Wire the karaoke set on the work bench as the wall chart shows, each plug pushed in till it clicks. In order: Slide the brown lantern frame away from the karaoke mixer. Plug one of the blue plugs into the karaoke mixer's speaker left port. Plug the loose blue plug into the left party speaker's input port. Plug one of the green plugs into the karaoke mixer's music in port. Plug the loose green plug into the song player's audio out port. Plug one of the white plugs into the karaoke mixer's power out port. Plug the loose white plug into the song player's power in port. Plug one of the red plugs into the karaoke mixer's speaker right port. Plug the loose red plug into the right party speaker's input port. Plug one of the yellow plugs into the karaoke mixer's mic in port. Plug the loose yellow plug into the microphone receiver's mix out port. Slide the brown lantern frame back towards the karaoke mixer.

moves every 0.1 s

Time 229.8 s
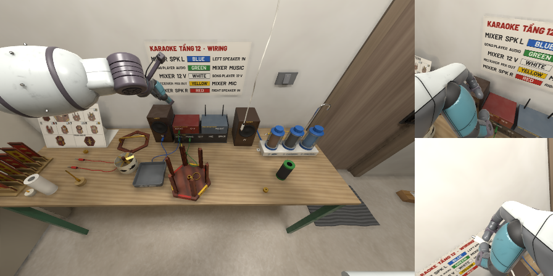C545 R542482387437558552564500577000t527544633i528568635m509555579e646514292 L456577386544582537565500424015t524467633i526417635m509445593e350532289 E500545

hold
Rt501514494
hold
hold
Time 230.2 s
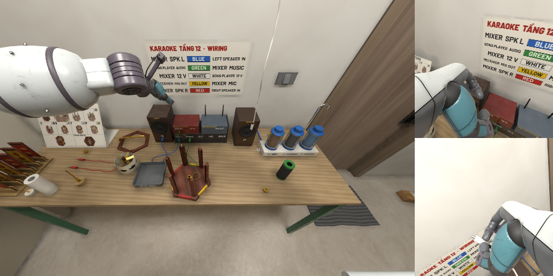C545 R542482387437558552564500577000t526544633i528568635m509555579e646514292 L456577386544582537565500424015t524467633i526417635m509445593e350532289 E500545

hold
hold
hold
hold
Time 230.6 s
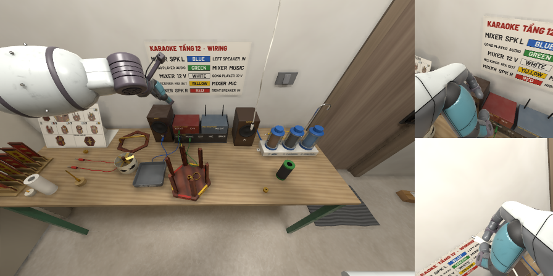C545 R543482387437558552564500577000t526544633i528568635m509555579e646514292 L456577386544582537565500424015t524467633i526417635m509445593e350532289 E500545

hold
hold
hold
hold
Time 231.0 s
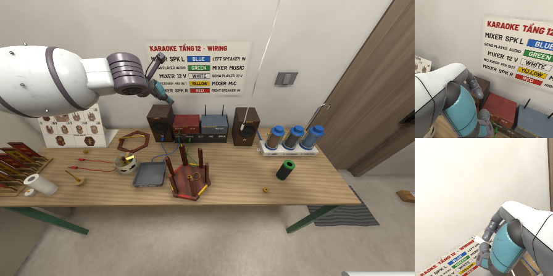C545 R542482387437558552564500577000t526544633i528568635m509555579e646514292 L456577386544582537565500424015t524467633i526417635m509445593e350532289 E500545

hold
hold
hold
hold
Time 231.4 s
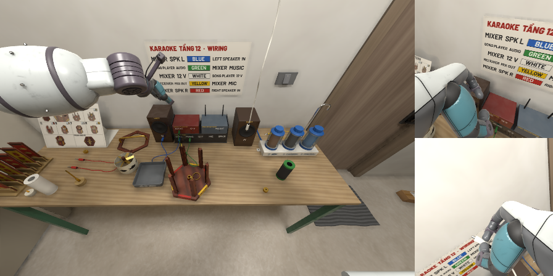C545 R542482387437558552564500577000t526544633i528568635m509555579e646514292 L456577386544582537565500424015t524467633i526417635m509445593e350532289 E500545

hold
hold
hold
hold
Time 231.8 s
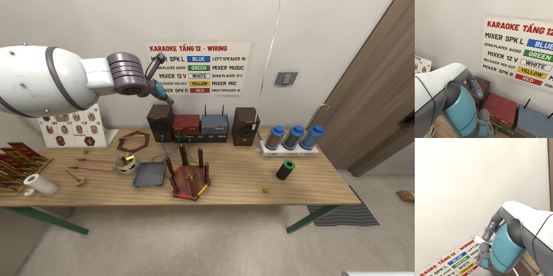C545 R542482387437558552564500577000t526544633i528568635m509555579e646514292 L456577386544582537565500424015t524467633i526417635m509445593e350532289 E500545

hold
hold
hold
hold
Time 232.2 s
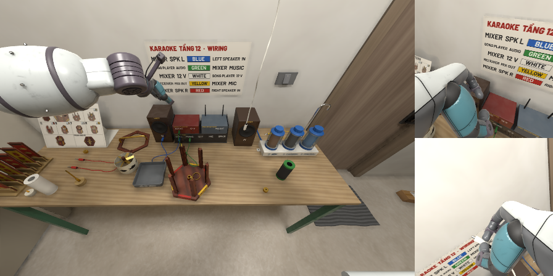C545 R542482387437558552564500577000t526544633i528568635m509555579e646514292 L456577386544582537565500424015t524467633i526417635m509445593e350532289 E500545

hold
hold
hold
hold
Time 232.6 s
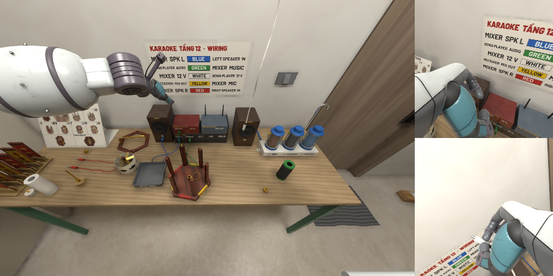C545 R542482387437558552564500577000t526544633i528568635m509555579e646514292 L456577386544582537565500424015t524467633i526417635m509445593e350532289 E500545

hold
hold
hold
hold
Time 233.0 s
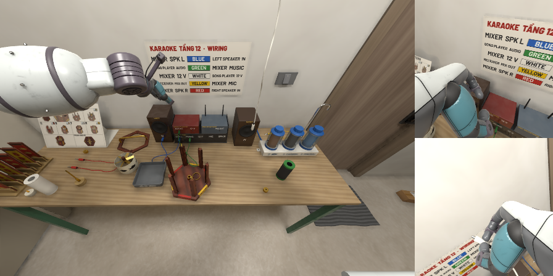C545 R542482387437558552564500577000t526544633i528568635m509555579e646514292 L456577386544582537565500424015t524467633i526417635m509445593e350532289 E500545

hold
hold
Rt500513494
hold
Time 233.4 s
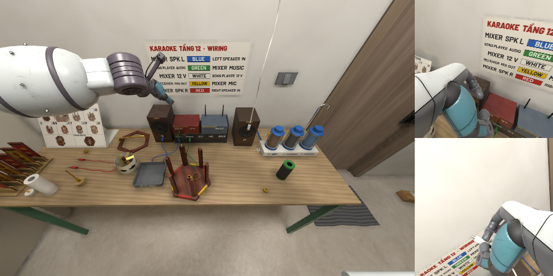C545 R542482387437558552564500577000t526544633i528568635m509555579e646514292 L456577386544582537565500424015t524467633i526417635m509445593e350532289 E500545

hold
R505511500499499499500 L492508502502503499500
R510523501499498498500 L484518505504506499500
R515538502498496497500 L474530507506508498500
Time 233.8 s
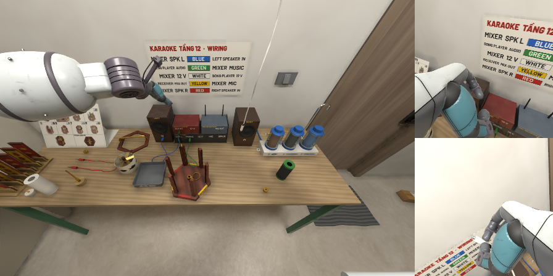C545 R544487387437559551563500578000t525544633i528568635m509555579e647516290 L454581387545581537562501421015t524467633i526417635m509445593e348535286 E500545

R518544501498495497500e519523480 L469533509508510497500
R521550501497495496500e521523476 L465537509509512496500
R522551501497494496500e520523475 L465538509509513496500
R522553501496494496500e518523477 L465540509509512496500
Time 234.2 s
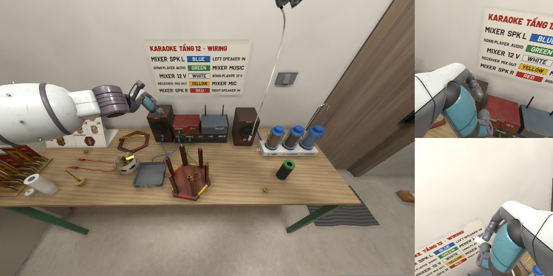C545 R552506388437564545557499582000t525544633i528568635m509555579e655526282 L442594391554575538549508413015t524467633i526417635m509445593e340543272 E500545

R522553502496494496500e516522477 L465539511509512496500
R520552502497495496500e514520478 L464540511509512496500
R518550502497495496500e512517479 L465537511509512496500
R513545501497496497500 L469535508508510497500
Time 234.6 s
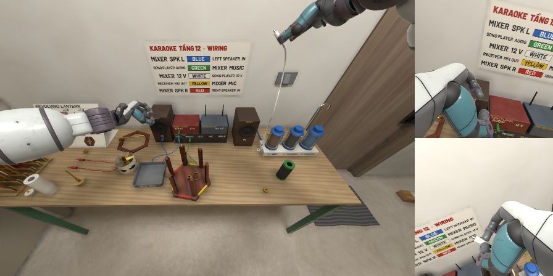C545 R560527388438569537551499586000t525544633i528568635m509555579e661534273 L428609395563568536535517408015t524467633i526417635m509445593e336550263 E500545

R507536500498497498500 L474528507507508497500
R504532500499498498500 L477526506506508497500
R502529501499499498500 L479524506505507498500
R501524501499499498500 L481521506505506498500
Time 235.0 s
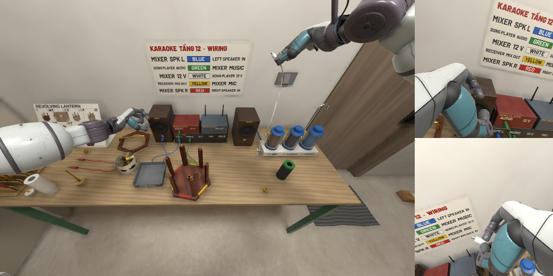C545 R563541388439572534548500588000t525544633i528568635m509555579e663538269 L419619398569563534524524406015t524467633i526417635m509445593e335558260 E500545

R500521501 L484518506505505498500
R500522500499499499500 L483519505504505498500
R496527500499498498500e500504500 L479523506505507498500
R490535500498497496500e498504505 L474530509507509497500
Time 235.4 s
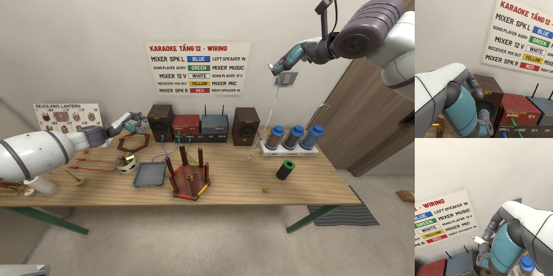C545 R562550388440573532547500588000t525544633i528568635m509555579e663541269 L412627400573560532517530406015t524467633i526417635m509445593e337569259 E500545

R479541500497495492500 L469538510508511497500
R465539501496493489500 L467538512508511496500
R455534501495491487500 L470532511507509497500
R452533500494490486500e474500545 L478526508506507497500
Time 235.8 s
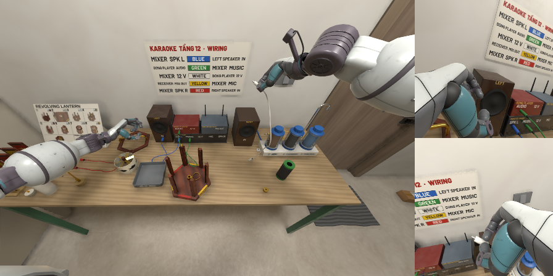C545 R550566387448582523538499592000t525544633i528568635m509555579e658543279 L400641403580554526504539408015t524467633i526417635m509445593e343584262 E500545

R453533500494490486500e471498546 L487515504504505498500
R454533500494491487500e468499546 L495506501
R455536502494494488500e464502547
R456537505493497490500e461504546 L501500500
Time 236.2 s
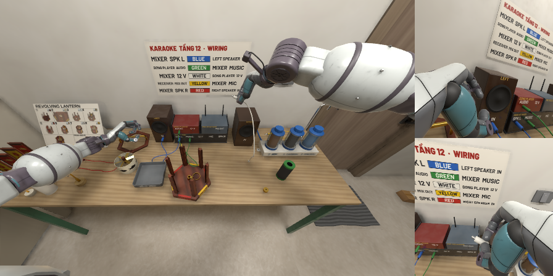C545 R532580387462592510527501596000t525544633i528568635m509555579e646543297 L396644405582552525500542409015t524467633i526417635m509445593e346588265 E500545

R458540510492500492500e458506544
R460542513491502493500e457509542
R463543515491505495500e456511539
R465544516490507497500e455514535
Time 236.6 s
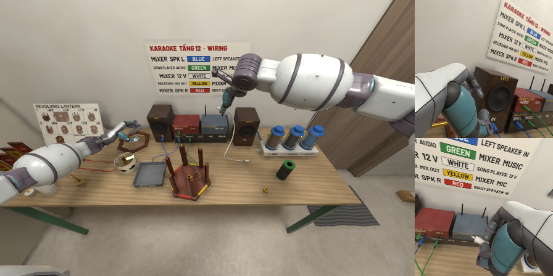C545 R516597391471596499529510595000t525544633i528568635m509555579e629546314 L397645405582552525501542409015t524467633i526417635m509445593e346588265 E500545

R467543517490509498500e454516532
R467542518490510498500e452516529
R468547518490510498500e451519527
R467545519490510498500e450520524
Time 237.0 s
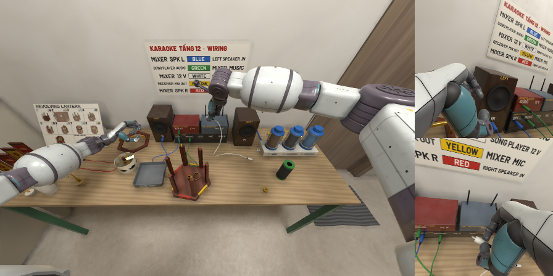C545 R503616398473595488542523588000t525544633i528568635m509555579e609553326 L397645405582552525501542409015t524467633i526417635m509445593e346588265 E500545

R468544518490510498500e450521521
R470545516490512499500e450522518
R476543512491514501500e459523512
R483537507493516503500
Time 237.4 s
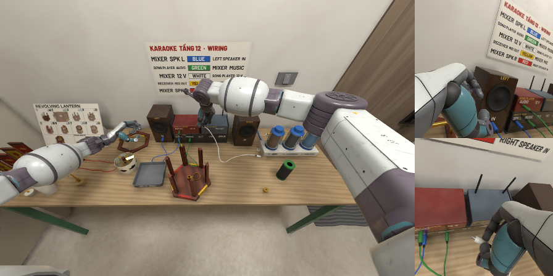C545 R491633404471593478555535576000t525544633i528568635m509555579e590562333 L397645405582552525501542409015t524467633i526417635m509445593e346588265 E500545

R492531501495517504500
R497526497496518505500
R500524496496519506500
R499523495496518506500
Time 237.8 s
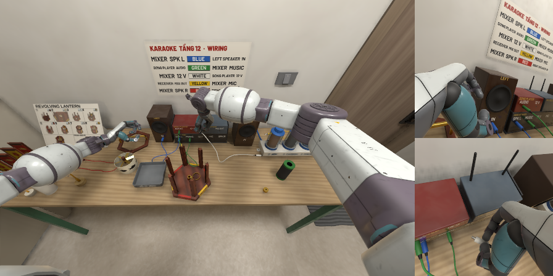C545 R488645404459589480569544557000t525544633i528568635m509555579e586571333 L397644405582552525501542409015t524467633i526417635m509445593e346588265 E500545

R499524495496518506500e501518495
R499524495496518506500e501517495
R500524495495518506500e501518494
R500524495495518506500e501520493
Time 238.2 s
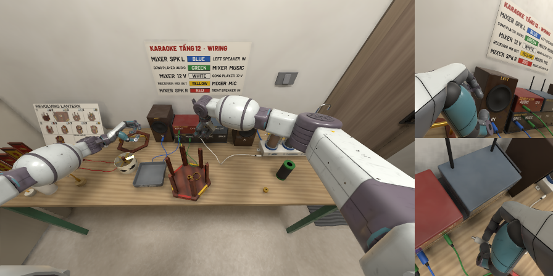C545 R487654402448584486577554535000t525544633i528568635m509555579e586578331 L397644405582552525501542409015t524467633i526417635m509445593e346588265 E500545

R499525493496518506500e503520492
R499527491497518506500
R500530487498517505500
R501532483500516504500
